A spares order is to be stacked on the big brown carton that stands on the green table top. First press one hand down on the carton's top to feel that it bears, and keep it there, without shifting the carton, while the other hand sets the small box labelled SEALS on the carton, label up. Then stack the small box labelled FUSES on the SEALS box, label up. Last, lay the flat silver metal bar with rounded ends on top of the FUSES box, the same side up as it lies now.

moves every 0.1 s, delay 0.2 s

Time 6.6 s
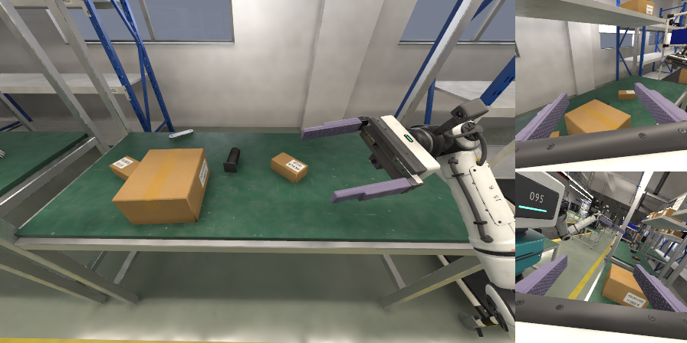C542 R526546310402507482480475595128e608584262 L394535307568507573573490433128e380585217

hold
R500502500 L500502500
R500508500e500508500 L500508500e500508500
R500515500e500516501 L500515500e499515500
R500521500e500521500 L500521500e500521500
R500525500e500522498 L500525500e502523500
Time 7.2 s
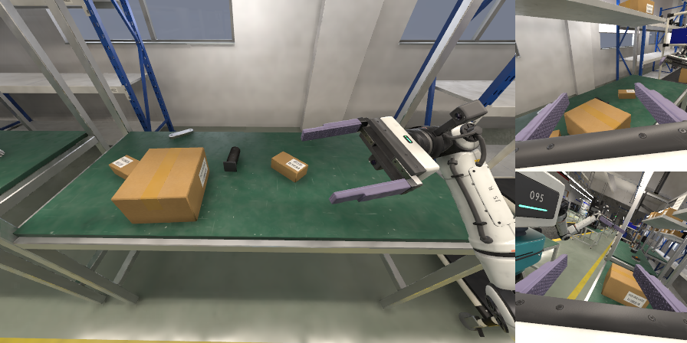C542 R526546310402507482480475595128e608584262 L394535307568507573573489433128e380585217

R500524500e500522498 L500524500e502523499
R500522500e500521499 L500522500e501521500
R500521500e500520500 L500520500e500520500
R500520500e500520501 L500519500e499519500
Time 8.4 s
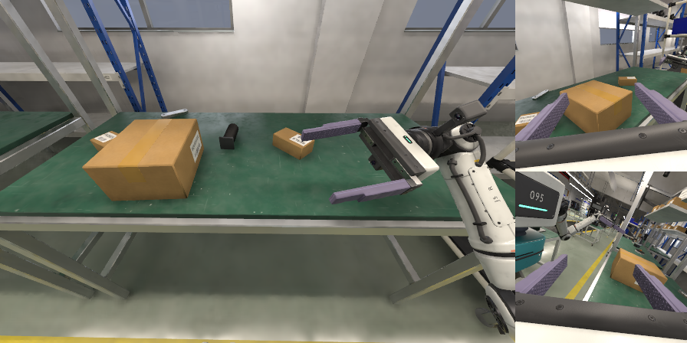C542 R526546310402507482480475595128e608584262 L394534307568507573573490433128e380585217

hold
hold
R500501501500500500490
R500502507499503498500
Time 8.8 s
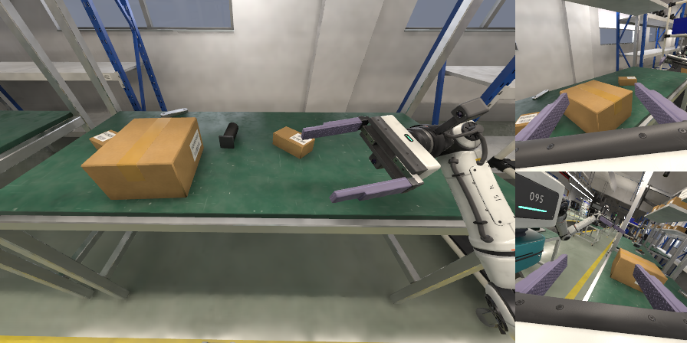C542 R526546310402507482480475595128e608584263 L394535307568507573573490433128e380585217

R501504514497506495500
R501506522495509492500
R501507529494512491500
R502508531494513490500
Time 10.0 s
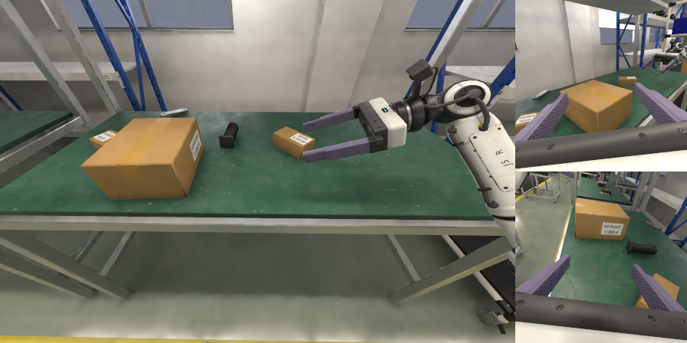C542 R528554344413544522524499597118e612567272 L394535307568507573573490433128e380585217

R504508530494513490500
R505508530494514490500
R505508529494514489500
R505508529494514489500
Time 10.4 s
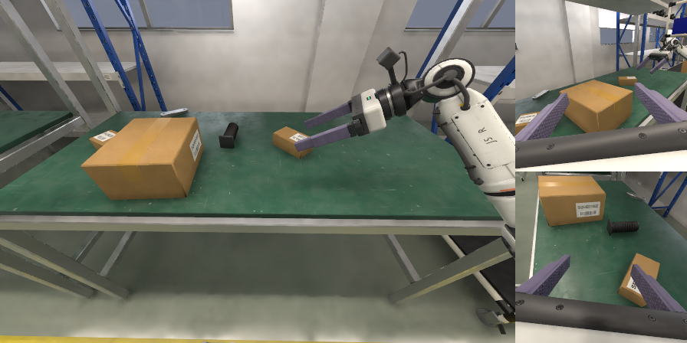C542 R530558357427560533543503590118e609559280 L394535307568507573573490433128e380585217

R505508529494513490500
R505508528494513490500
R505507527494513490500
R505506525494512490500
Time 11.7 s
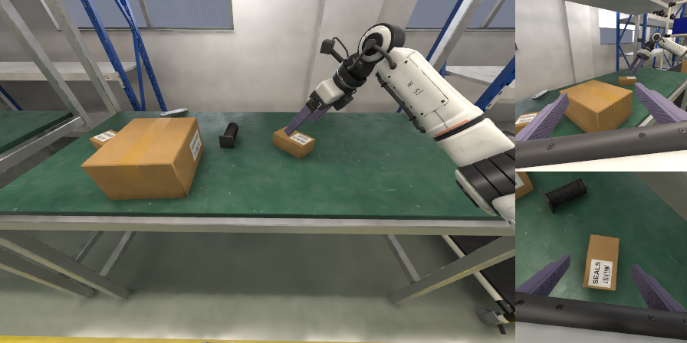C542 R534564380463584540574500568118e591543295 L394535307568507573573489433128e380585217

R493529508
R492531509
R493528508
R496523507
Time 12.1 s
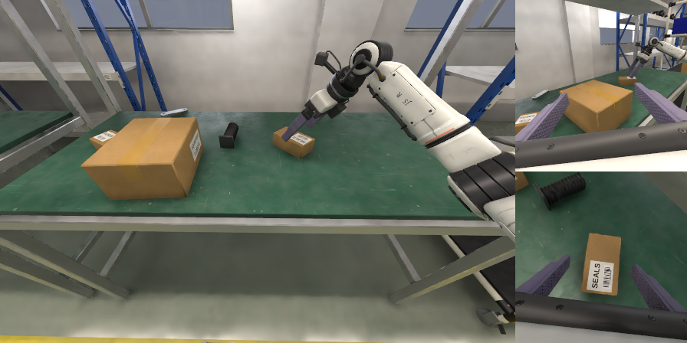C542 R532574383463584540574500568118e589547295 L394535307568507573573489433128e380585217

R497516505
R497512503
R498506502
hold
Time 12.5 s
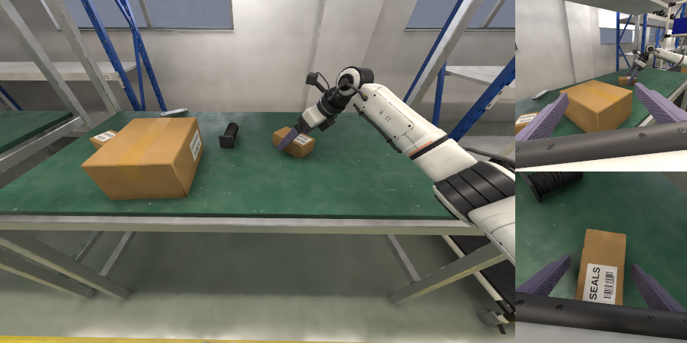C542 R530583386463584540574500568118e587551295 L394535307568507573573489433128e380585217

hold
R500500500500500500460
R500500500500500500460
R500500500500500500460
hold
R500500500500500500460
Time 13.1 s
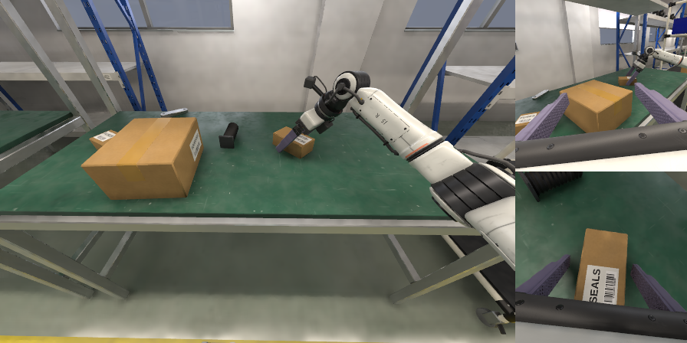C542 R530584386463584540574500568110e587551295 L394535307568507573573489433128e380585217

R500500500500500500460
R500500499500500500490
R500500500500500500490
R500500500500500500490
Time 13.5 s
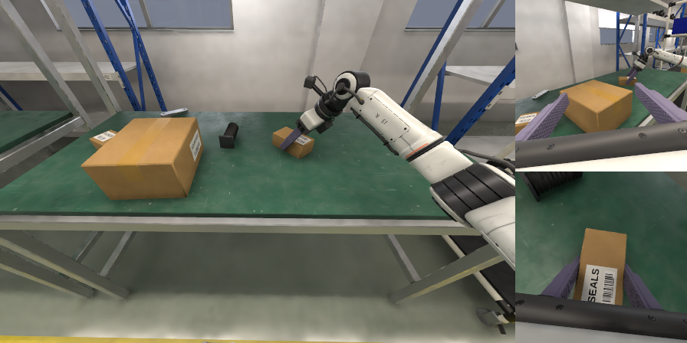C542 R530584386463584540574500568073e587551295 L394535307568507573573489433128e380585217

R500500500500500500490
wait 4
R500495500500502500500
R500491500500506500500
R500491500500511500500
R501495500500515500500
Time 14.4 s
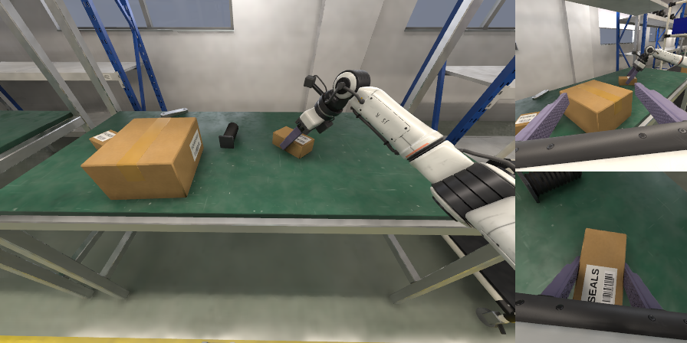C542 R530582386465584542576500564073e587550295 L394535307568507573573489433128e380585217

R501497501500517500500e497504500
R501498501500517500500
R501499500500518500500
R501499499500518500500
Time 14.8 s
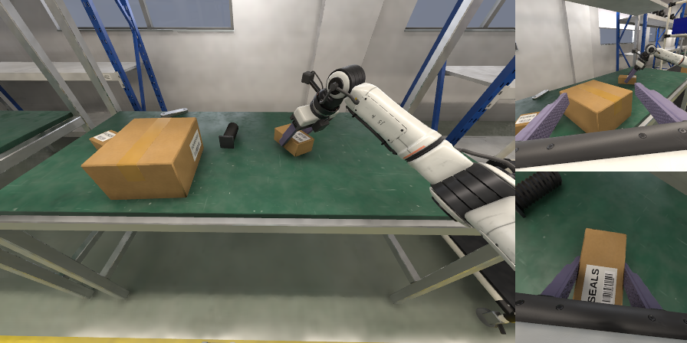C542 R530581386476584549590500544073e586551295 L394535307568507573573489433128e380585217

R501498499500518500500
R501498499500518500500
R501498499500517500500
R501498499500517500500
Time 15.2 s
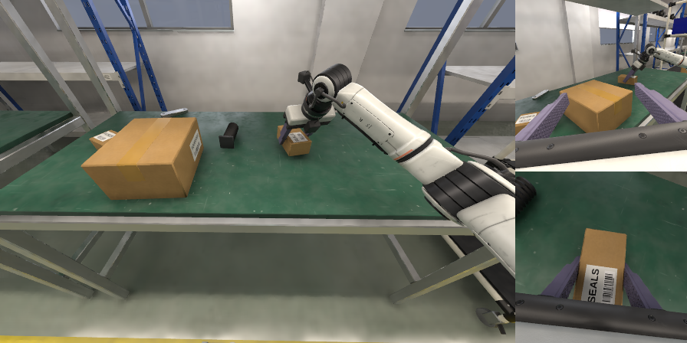C542 R531581386491584554599500517073e583551296 L394535307568507573573489433128e380585217

R502499499500518500500
R501499498500518500500
R501499498500516500500
R501499499500513500500
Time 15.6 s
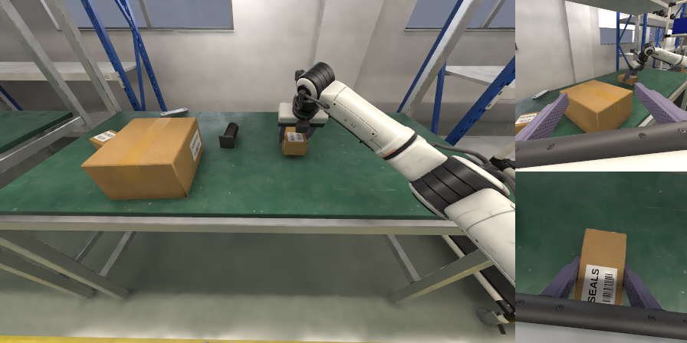C542 R531580385506584554599500489073e577549298 L394535307568507573573489433128e380585217

R501499499500509500500
R501499499500506500500
R500499499500503500500
hold
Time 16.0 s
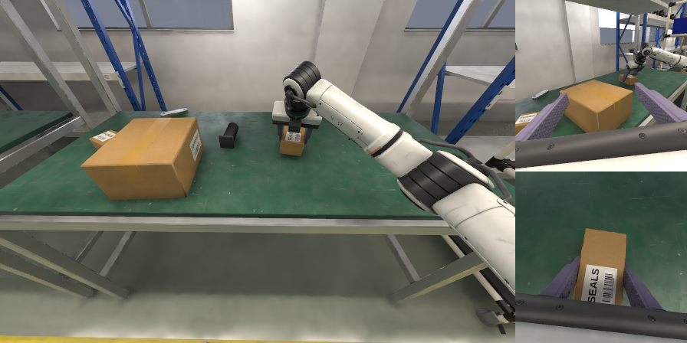C542 R532580385514584553597500474073e573548299 L394535307568507573573489433128e380585217

hold
R500506500
R500512500
R500512500
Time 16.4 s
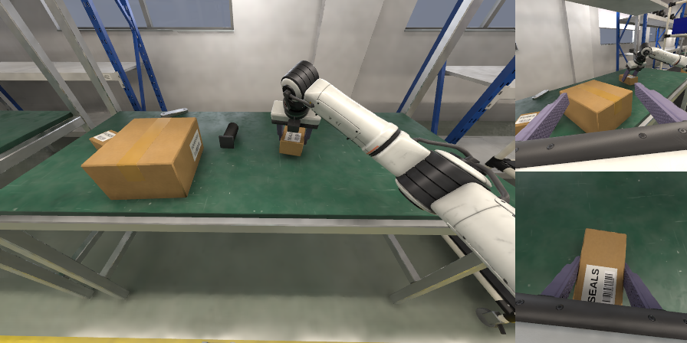C542 R532581385514584552596500473073e573548299 L394535307568507573573489433128e380585217

R500507500500500500529
R500503500
hold
hold
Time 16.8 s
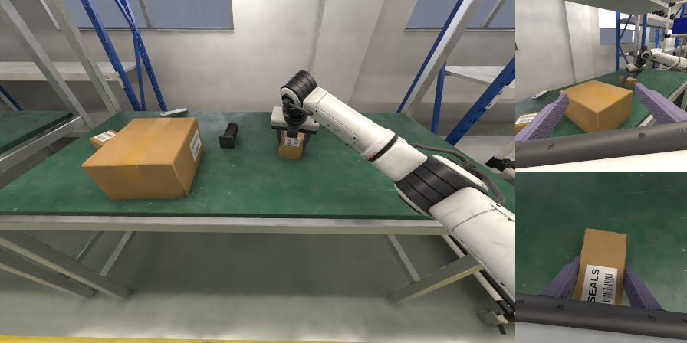C542 R532584385515584553596500473083e573550299 L394535307568507573573490433128e380585217

hold
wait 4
L501500501
L503500504499501499500
L506500506e500501507
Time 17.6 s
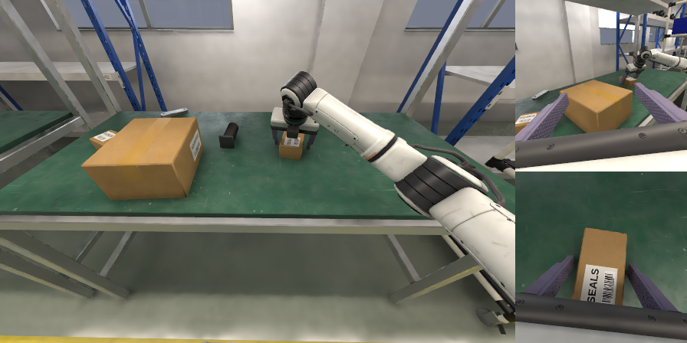C542 R532585385514584552596500473102e573550299 L395535307568507573573489433128e380585217

L508500508499501499500e501502510
L511500511498502498500e500501511
L513499513498502498500e499500512
L516499515498502498500e499500514
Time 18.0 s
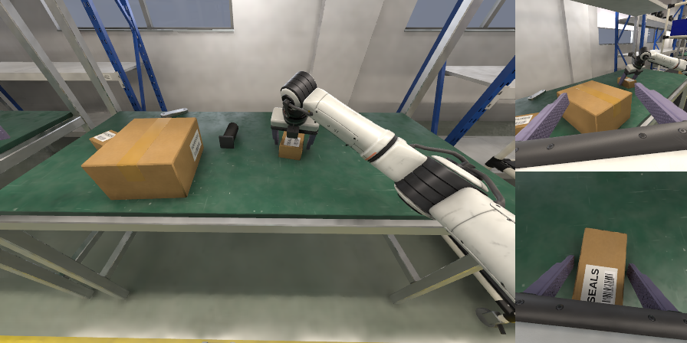C542 R532585385514584552596500473102e573550299 L398535311570507571571486431128e380585221

L519498516497503498500e500500517
L522498517497504498500e500499519
L525497518497504498500e500498520
L527497519496503499500e500498522
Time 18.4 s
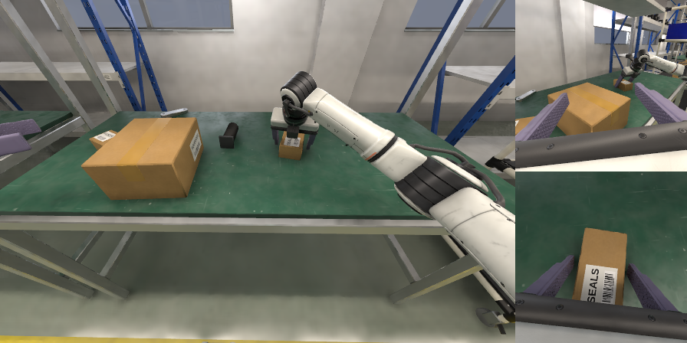C542 R532585385514584552596500473102e573550299 L407534318573508567567481429128e379585228

L530495519496503499500e500496523
L533494519497504499500e500495524
L535494519497504500500e500493525
L537494518496504501500e500491526
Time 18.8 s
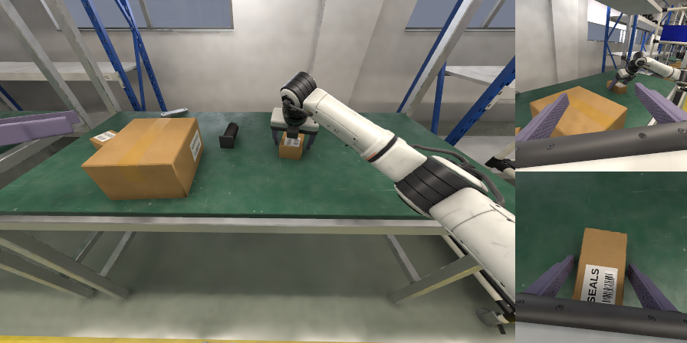C542 R532585385514584552596500473102e573550299 L420532327577510562563476426128e379583238

L539493516496503501500e500489526
L540494514496503502500e500488525
L541494513497503503500e501486525
L541494512497502503500e501484524
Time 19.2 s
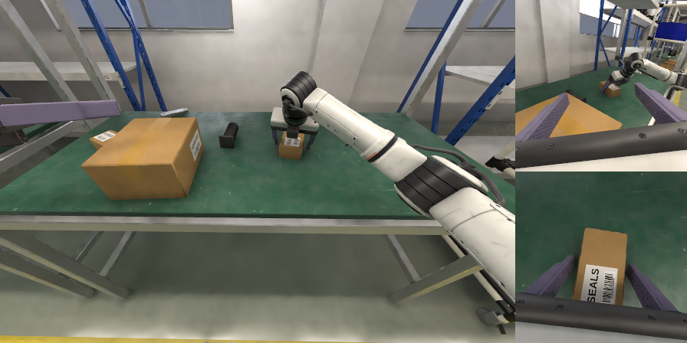C542 R532585385514584552596500473102e573550299 L440529335581517556559472424128e379578250

L540495510497501504500e500482523
L539496508498501505500e500480522
L538497507498500505500e500478520
L536499505498499505500e500476518
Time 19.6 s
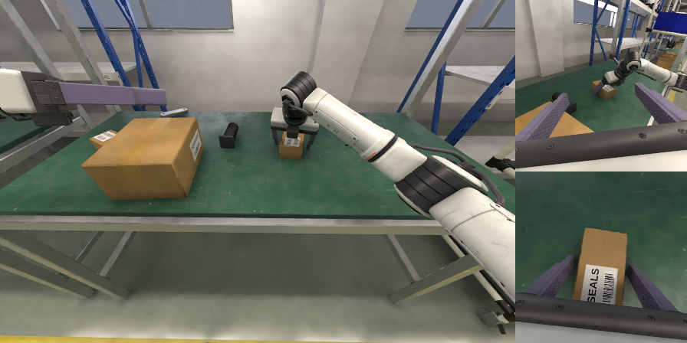C542 R532585385514584552596500473102e573550299 L456528339581525554559473424128e379569261

L533501504499499506500e499475516
L530502504500498506500e499474514
L527503504500498506500e499473512
L523504503500497506500e499473510
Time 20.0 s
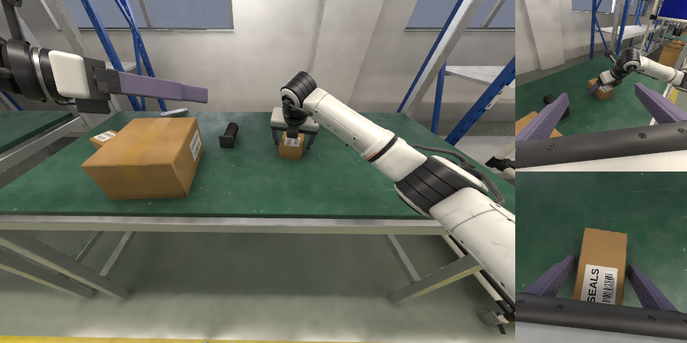C542 R532585385514584552596500473102e573550299 L471528341577533555563477426128e379558269

L519506504500496506500e498473507
L515507504501496506500e499472505
L511507504501496505500e498473502
L508507504501496505500e498475501
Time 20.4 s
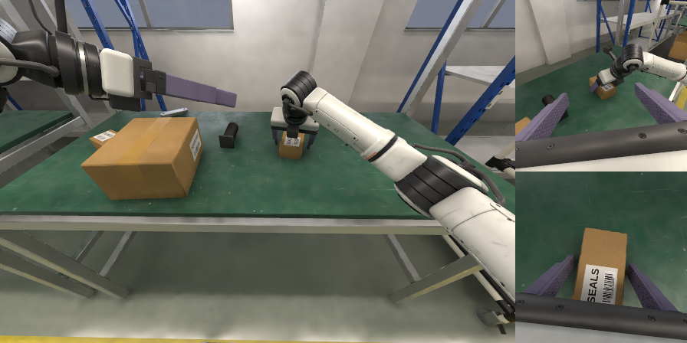C542 R532585385514584552596500473102e573550299 L479531343570541559569483429128e378546272

L505507505501495505500e498476501
Re500500500 L502507505502495504500e498477498
L500507505502495504500e497478496
L497507506501495504500e498478496
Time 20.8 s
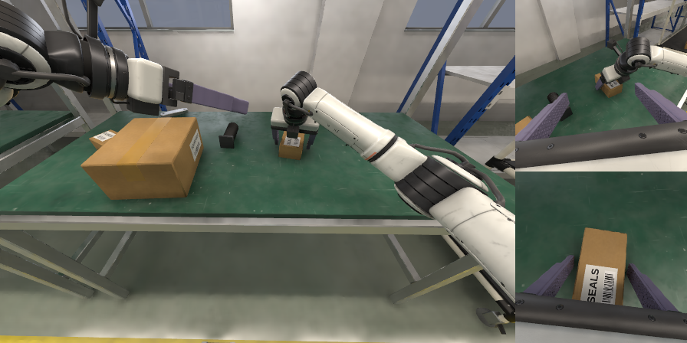C542 R532584385514584552596500473102e573550299 L482534345562544564575490434128e378535272

L495507506501495503500e498482495
L494506505501496502500e498484494
L493505505501496502500e498485494
L492504505501496502500e498484493
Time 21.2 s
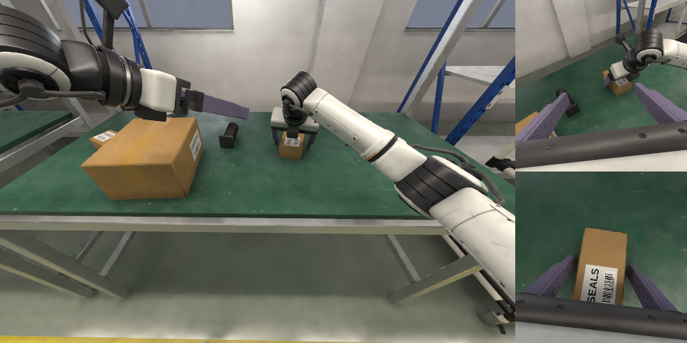C542 R532585385514584552596500473102e573550299 L480537348555546570580495440128e377526270

L492504504501496502500e499486494
L492502504501496502500e499488495
L492503503501497501500e499492495
L493503503501497501500e498493495
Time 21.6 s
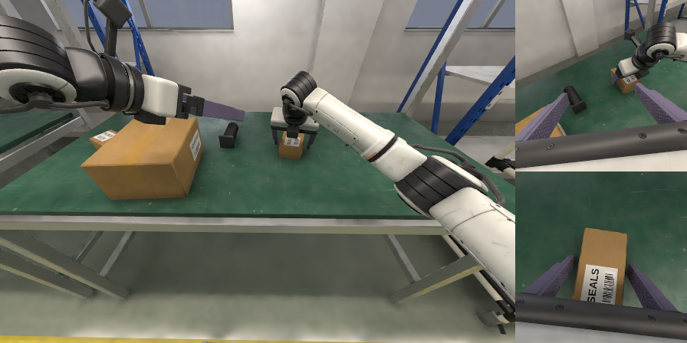C542 R532584385514584552596500473102e573550299 L476539350550546574583498445128e376520268

L494502502e500493496
L496501502501498500500e499494496
L496501502e500495497
L497501501500499501500
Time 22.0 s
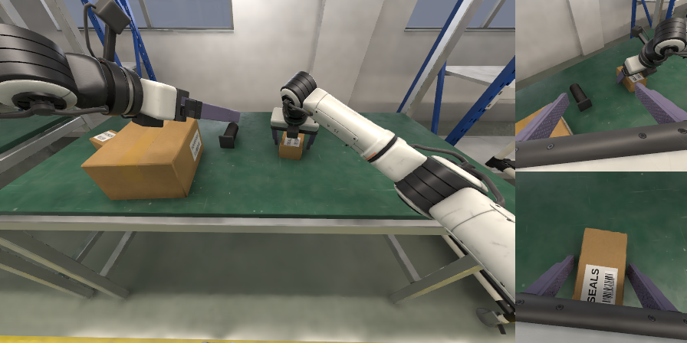C542 R532585385514584552596500473102e573550299 L474540351547545576585500448128e376517265

hold
hold
R499490496
R498478493 L502501500500500500482
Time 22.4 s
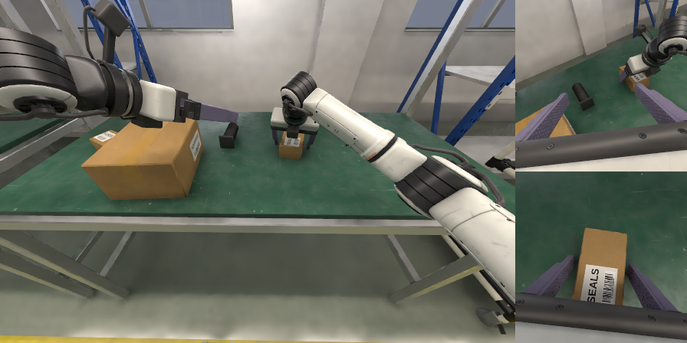C542 R532585385514584552596500473102e573550299 L473540351545545577586500449128e376517265

R500468489 L510504501500499499500
R504465487e510477501 L519510504500497499500
R517469484500497500500 L530517506501495500500
R530476481499492500500 L538521508501494500500
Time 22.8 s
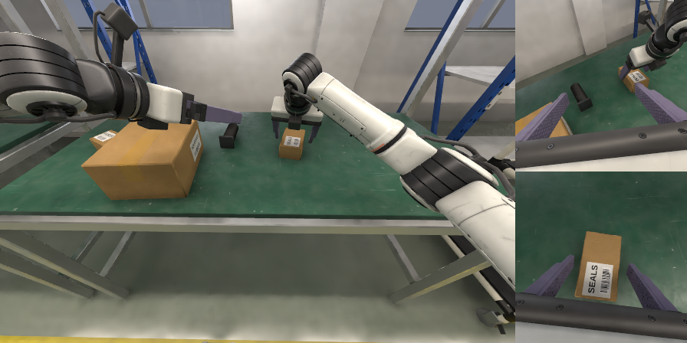C542 R532572380514584553596500473102e575543299 L477542352544545577587500451114e379516269

R539482480498490500500 L543523508501494499500e542500541
R542485481498490500500 L543524508501494499500e547503539
R544487480498489500500 L543523508501494499500e551507536
R545488480498489500500 L543524508501494499500e552508531
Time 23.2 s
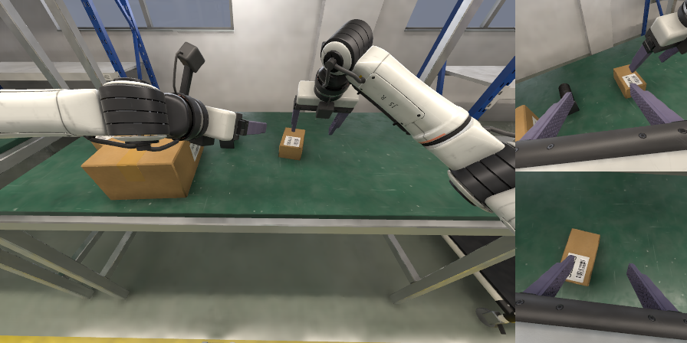C542 R548563372507584554599500486102e593542294 L495553356537544582591500459110e397517287

R544487480499490500500 L543524508501494499500
R542487480499490500500 L542523508501494500500
R538489482498491500500 L538521506501495500500
R533491485498492500500 L531518505501496500500
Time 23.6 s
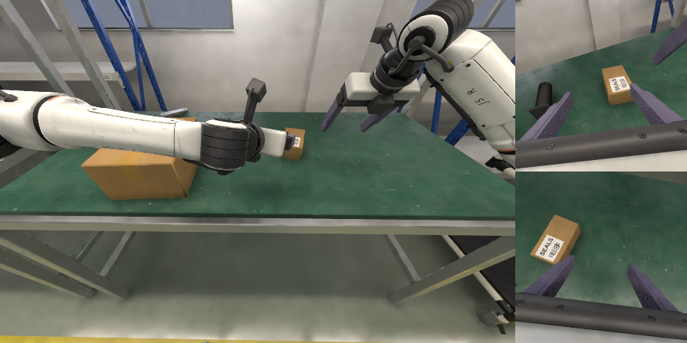C542 R567557363498585553600500503102e611542282 L514563360529543585595500468110e421522299

R523493490499494500500 L522513505500497499500e530507505
R515495494499496500500 L515508503500498499500
R507498497 L506504501500499500500
R502499499
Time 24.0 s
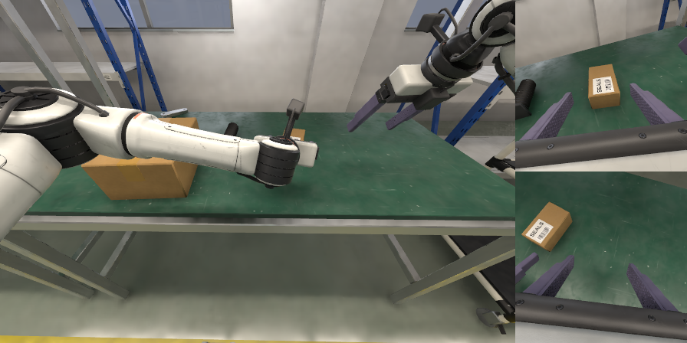C542 R578554358493586551599500513102e618541275 L525569361525542587596499473110e435526302

L500500500
R500500500
L501501501
L502508507
L503516514
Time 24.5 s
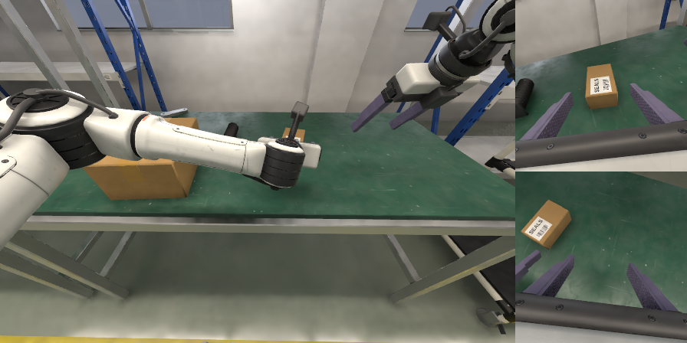C542 R578553358493586551599500513102e618541275 L525570362524543587596500473110e435526302

L504519517
L504518516
L503515513
L502510509
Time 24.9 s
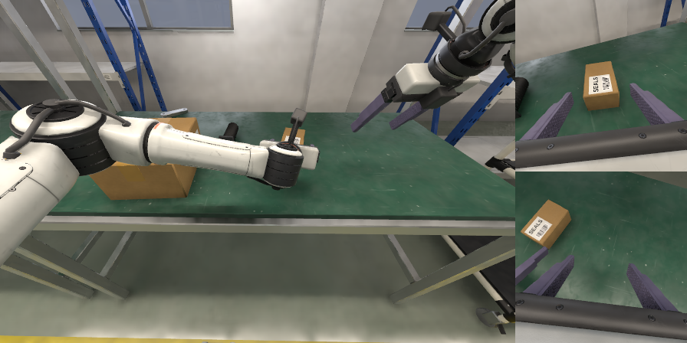C542 R578553358493586551599500513102e618541275 L527576368524543587596500473110e438531303

L502505504
L501502501
hold
L499500500500500500460
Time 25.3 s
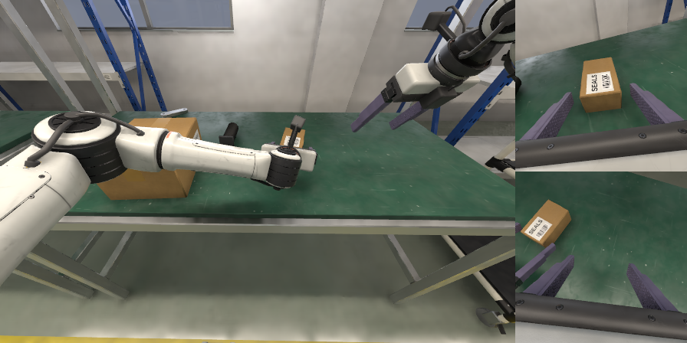C542 R578553358493586551599500513102e618541275 L528580371524543587596500473110e439533303

L499499500500500500460
L500499500500499500460
hold
L500500500500500500460
